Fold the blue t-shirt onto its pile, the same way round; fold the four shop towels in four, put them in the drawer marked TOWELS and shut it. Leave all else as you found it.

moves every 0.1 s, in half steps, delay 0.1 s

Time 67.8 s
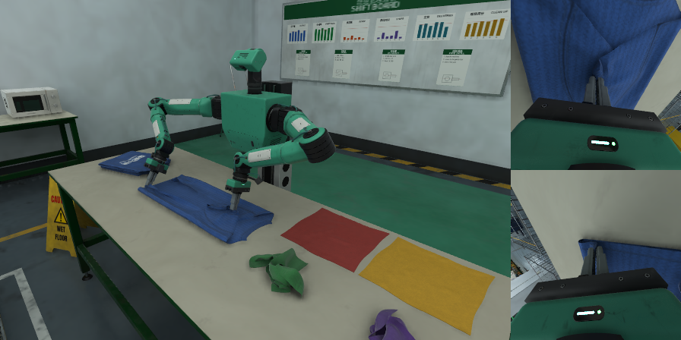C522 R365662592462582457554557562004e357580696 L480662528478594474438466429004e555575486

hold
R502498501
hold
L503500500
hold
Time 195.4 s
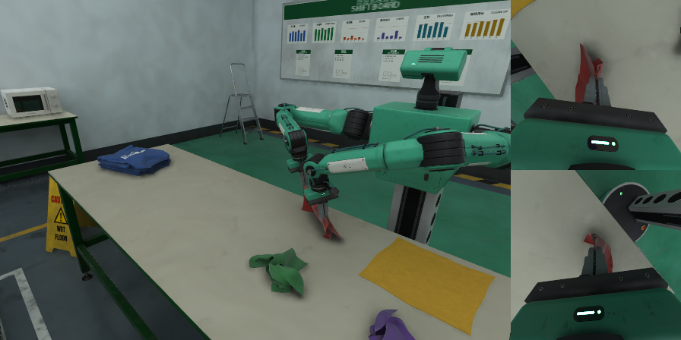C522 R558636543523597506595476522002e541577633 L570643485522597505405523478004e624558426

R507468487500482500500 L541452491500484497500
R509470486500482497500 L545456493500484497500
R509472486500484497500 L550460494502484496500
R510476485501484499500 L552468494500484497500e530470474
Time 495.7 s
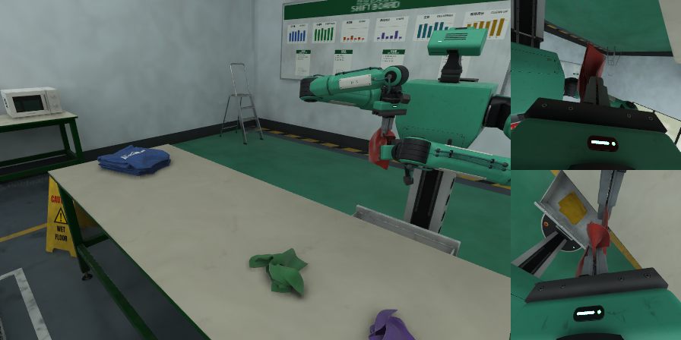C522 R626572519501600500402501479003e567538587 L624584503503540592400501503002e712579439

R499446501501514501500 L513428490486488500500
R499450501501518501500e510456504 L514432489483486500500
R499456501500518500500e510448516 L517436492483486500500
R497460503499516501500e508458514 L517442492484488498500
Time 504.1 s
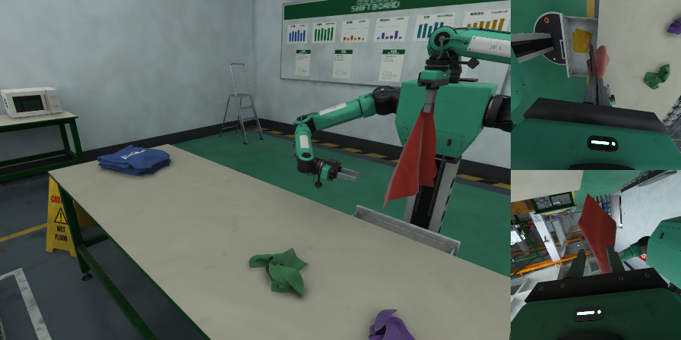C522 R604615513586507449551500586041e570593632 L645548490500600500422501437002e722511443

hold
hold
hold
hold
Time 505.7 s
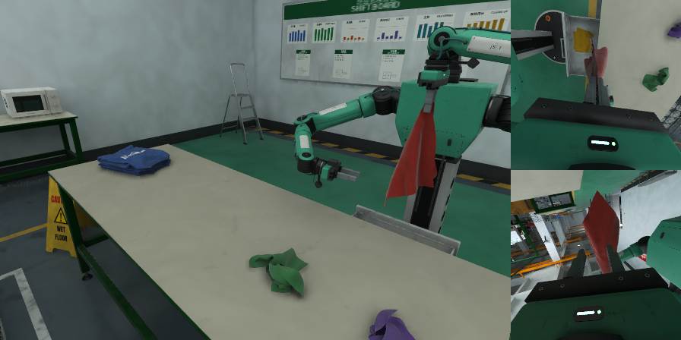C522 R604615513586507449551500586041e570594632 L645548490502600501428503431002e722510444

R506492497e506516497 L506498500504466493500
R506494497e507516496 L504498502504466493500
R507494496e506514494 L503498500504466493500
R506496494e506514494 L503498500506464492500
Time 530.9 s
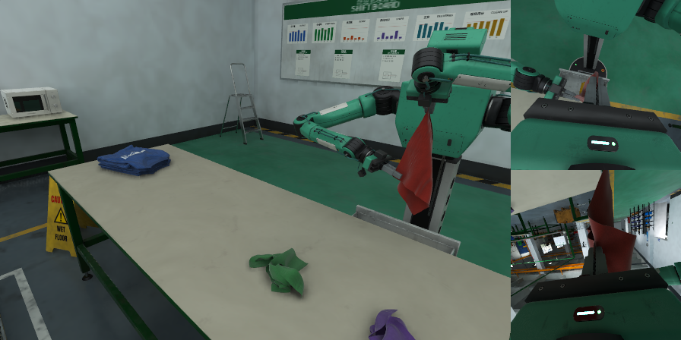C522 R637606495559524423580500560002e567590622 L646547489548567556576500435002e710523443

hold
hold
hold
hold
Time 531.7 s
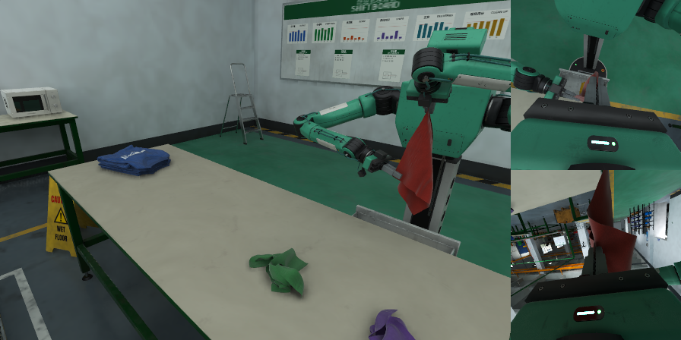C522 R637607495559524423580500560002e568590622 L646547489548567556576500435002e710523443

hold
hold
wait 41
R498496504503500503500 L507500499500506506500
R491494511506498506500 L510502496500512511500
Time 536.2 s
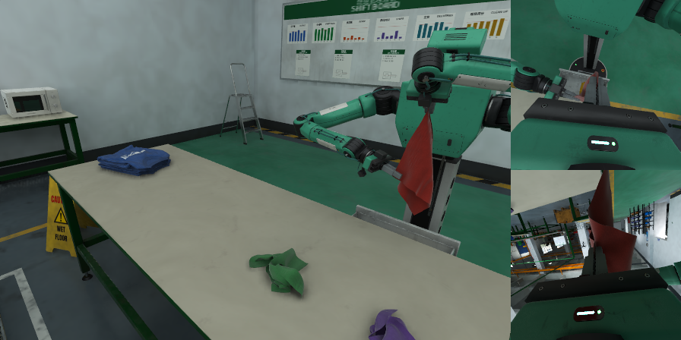C522 R636606495558526423580500560002e567590623 L647547489548568555574502433002e710523443

R485492517510496507500 L516504493501516518500e511500495
R481492521513496510500e490466513 L520506492501520524500
R480490522514496512500 L521508491499524525500
R483490522514496512500 L521510491499524525500
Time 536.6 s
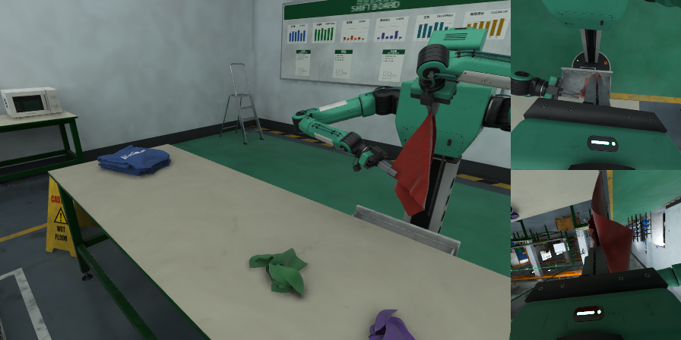C522 R632605499558537428578500563002e566583625 L650549487544576548561513422002e714523441

R484490521514496512500 L520514492501524527500
R484488521514494512500 L520514492501524527500
R485488519514494512500 L520514492499524525500
R487488518515496513500 L523514492499524525500
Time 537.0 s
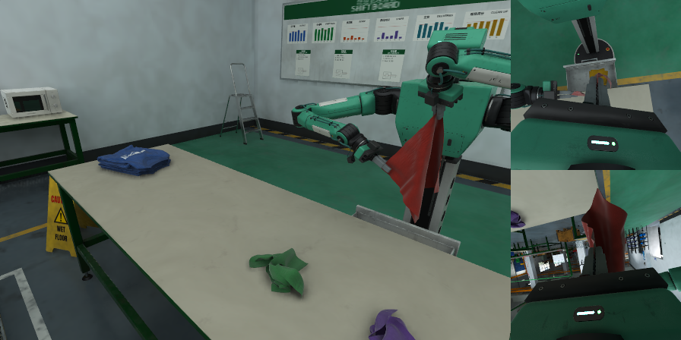C522 R628603504557549434576500565002e564577627 L654553485536584540543523413002e719526438

R490488518517496515500 L521516493498526524500e523510489
R491486520517496515500 L523518492498528521500e524496493
R492484521518496516500 L521520493497530520500e528488495
R495484521517496517500 L521522493497528520500e527496494
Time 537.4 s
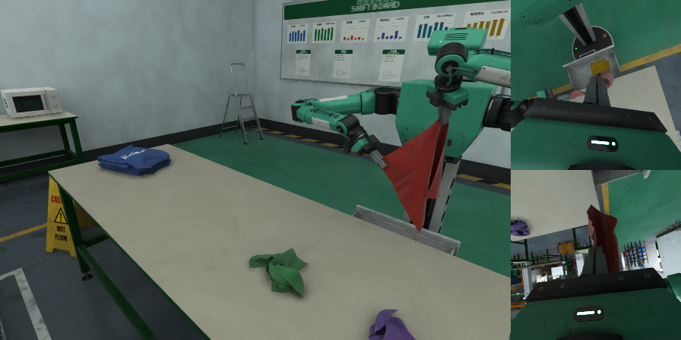C522 R625600508552563442574500567002e563570627 L658557484530590532520527406002e726526436

R497484520517496517500 L521524493494528520500
R495484521518496516500 L521526493494528520500
R497486523518496516500 L523528495497530520500
R500488523518496516500e496462479 L523530495497530520500
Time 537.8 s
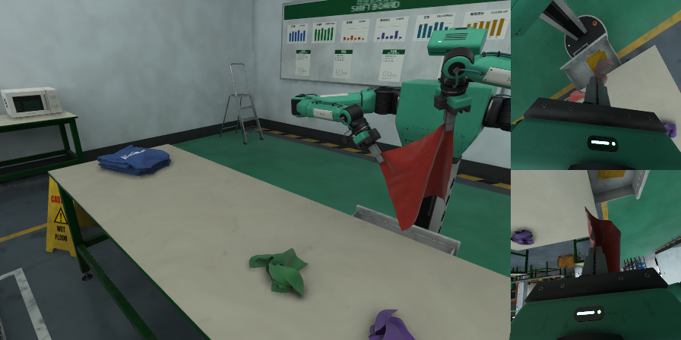C522 R624597513545575453572500569002e562564624 L662563483523595523495525403002e731529434

R501490521519496517500e495464477 L521532496497528520500
R504492521518496519500 L523532498495528518500
R505496523518498519500 L524534499494530517500
R504496524519498520500 L527538502491532514500
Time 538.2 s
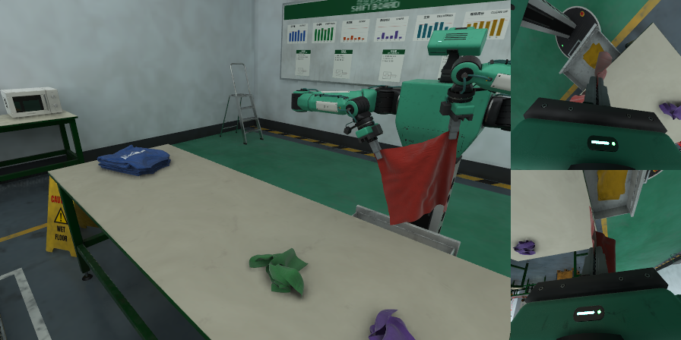C522 R624596517535587464571500571002e561557619 L667571482514598515471518406002e737534431

R505496526521498522500 L527540505490530515500
R506498527522498520500 L527542505490530515500
R508498526521498519500 L527546505491530514500
R508498526519498520500 L523550503490530513500e524524493
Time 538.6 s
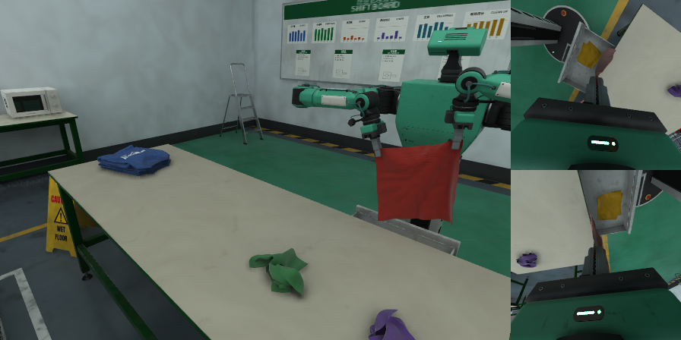C522 R625596522524594477570500572002e561551612 L671579483507600506452509413002e743539429

R507500524519498520500 L517552500491530511500e524522493
R507502521521500519500 L514554500494526508500
R508512517519500515500 L510560499498518504500
R508524514520500512500 L509566497503512500500
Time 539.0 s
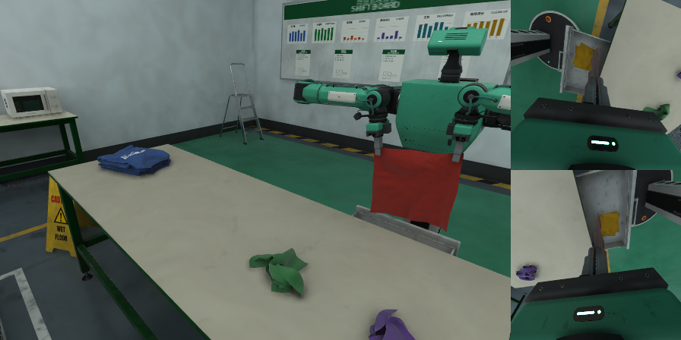C522 R627597526511599491570499572002e562546603 L674592482502600501436502423002e747545428

R505532511517498509500 L507566499504510499500
R503536511514498509500e503500472 L507560499503508497500
R504532510511500506500 L504548502503506497500
R503522509508500506500 L504534502501504499500
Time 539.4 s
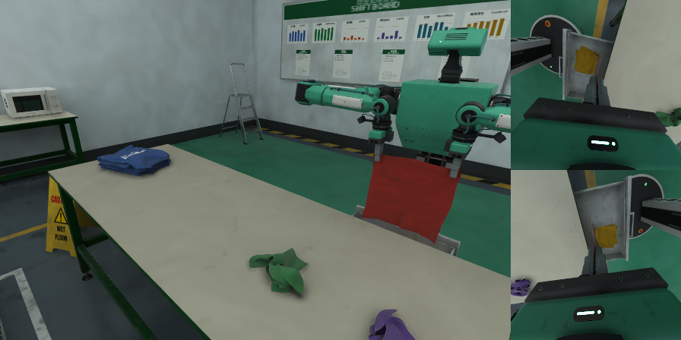C522 R627605528505600503569495572002e563546597 L675606482504600504431505427002e749553428

R503512506 L504518502
L503506503500502500500
L501498501
hold
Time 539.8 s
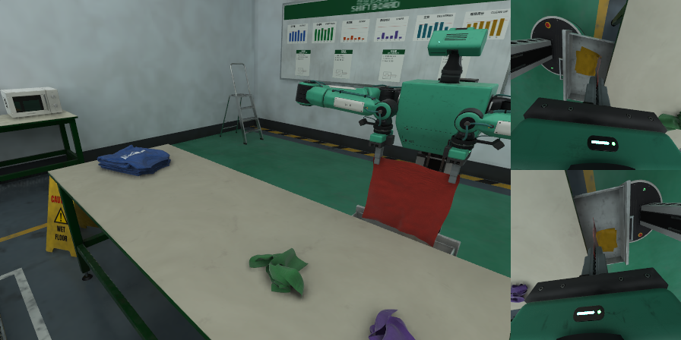C522 R628607528503600504569495572002e564546595 L675607482504600504431506428002e749555428

hold
hold
hold
R500498503
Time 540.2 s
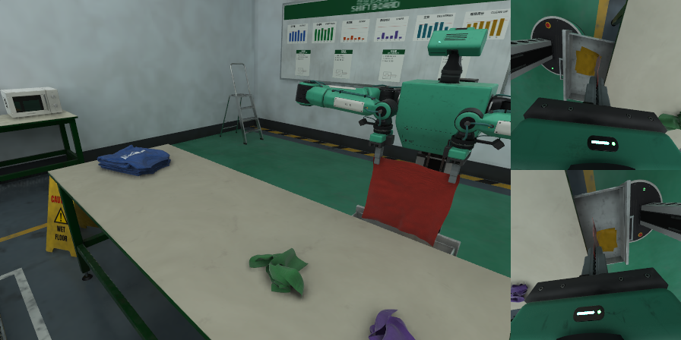C522 R628607528504600504569495572002e564546595 L675607482504600504431506428002e749555428

hold
hold
hold
R497510497501500499500 L499510499
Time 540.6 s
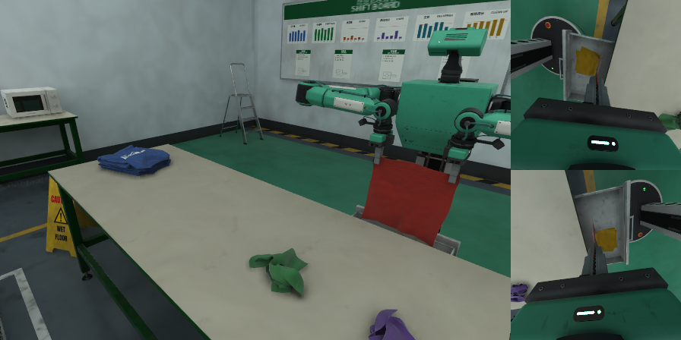C522 R627607528504600504569495572002e564546595 L675607482504600504431505428002e749555428

R493524493503500497500 L493524496500500497500
R488534487504500496500 L486534488503500494500
R479536481504500496500 L479536481506500494500e487514501
R472532474504500496500 L474530473506500494500
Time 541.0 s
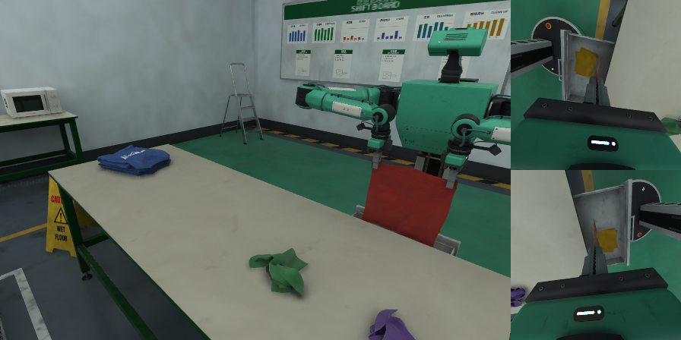C522 R624614524507600507569490572002e563551594 L672615478507599507431510428002e747558428

R470522468504500496500 L470522468504500496500
R465516464506500494500 L464516465504500496500
R461512462506500494500 L460512461504500496500
R460510461504500496500 L460510458506500494500
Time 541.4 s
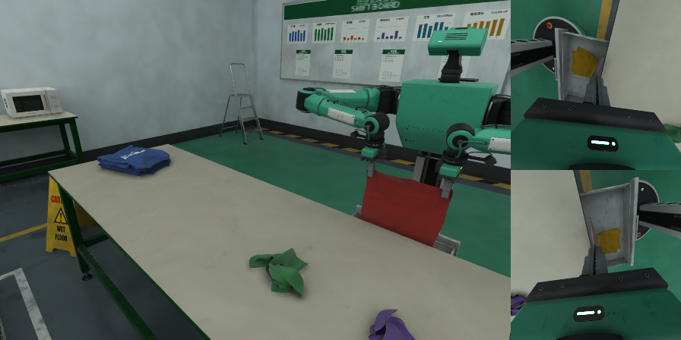C522 R616618516511599511569484571002e564554591 L663618470511599511432516429002e743560428

R461510460504500496500 L461510460504500496500
R461510460e506506475 L463510461503500497500
R461510462501500499500e508504473 L461508462503500497500
R461508462501500499500e508506473 L461508462
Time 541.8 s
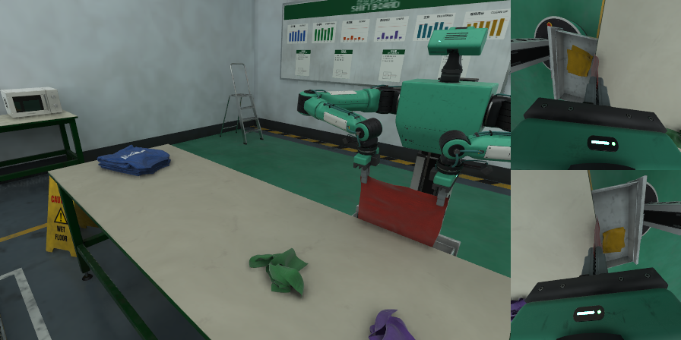C522 R608620508513598513568481571002e565555586 L656620462514598514432520429002e737562429

R461508462501500499500e508508473 L461508462501500499500
R461508462501500499500e511506468 L463506461501500499500
R463508461501500499500 L463506461501500499500
R463508461501500499500 L463508461501500499500
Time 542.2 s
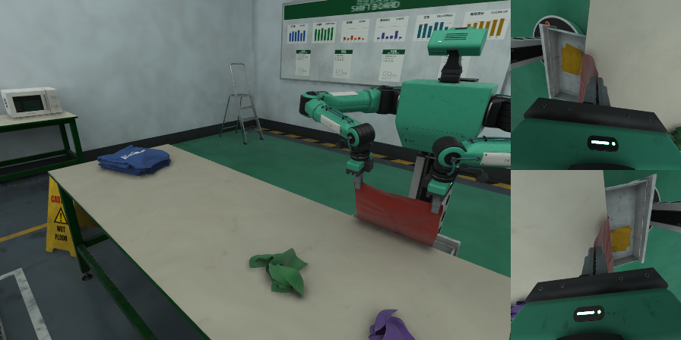C522 R599622498515598515568478570002e567557581 L647623452515598516432522430002e730563430

R461510462 L461510462e457502510
R461512462 L461512462e463500510
R460512461 L460512461497500503500
R460512458498500504500 L461512460496500504500
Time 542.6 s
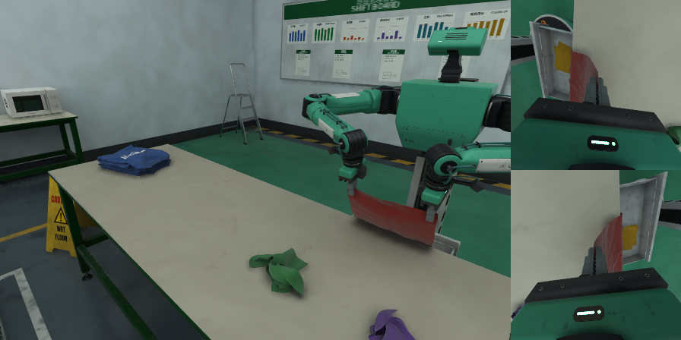C522 R590625490516598516568478570002e570559574 L638626443515598516432522430002e723563432

R460514458497500506500 L460514458
R463516461496500504500 L460516461497500503500
R463518464494500506500 L463518464496500504500
R464522465493500507500e518508469 L465522467493500507500
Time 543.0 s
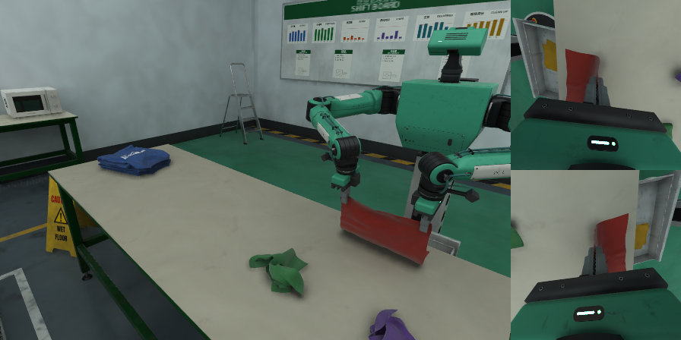C522 R582629481512598513568482571002e573561567 L629630435513598513432518429002e715566435

R468526467490500510500 L468526467490500510500
R472530471488500511500 L472532471488500511500
R476534475488500511500 L476534475487500512500
R481530483490500510500 L481530483488500511500
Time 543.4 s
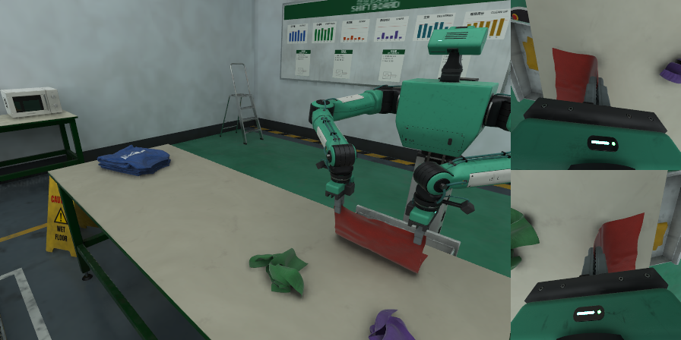C522 R575636474505600506569492572002e575564564 L623637428505600505431507428002e712568437

R487520490491500508500 L488520487493500507500
R496510496 L496510496496500504500
R500502500
hold
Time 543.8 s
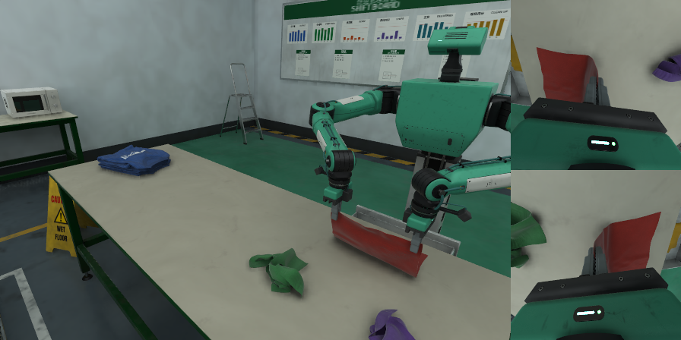C522 R574638473503600503569496572002e575565564 L622639427503600503431504428002e712570437

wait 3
R500498503 L500498503
R498498504
L500496503
hold
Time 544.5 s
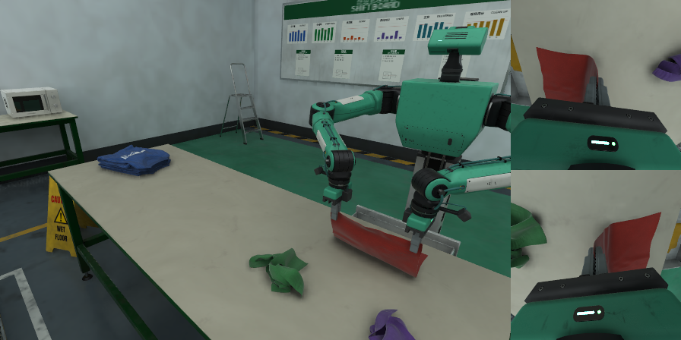C522 R574638473503600503569496572002e575565564 L622639427503600503431504428002e712570437

hold
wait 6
R508496509496502504500 L507498507497500503500
R515496519493502507500 L514498514493500507500e520492489
R523496527488502511500e481490529 L519498523488502511500
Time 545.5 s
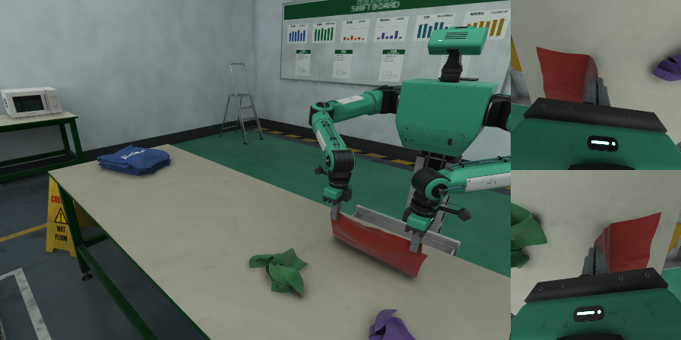C522 R575638474501600501570499571002e573565567 L623639428501600501431502428002e714569436

R529496533487502512500 L525496529486502514500
R530494535486500514500 L526496530486502514500
R532500536487500515500 L529498530486502514500
R529498533486502514500 L528498529486502514500
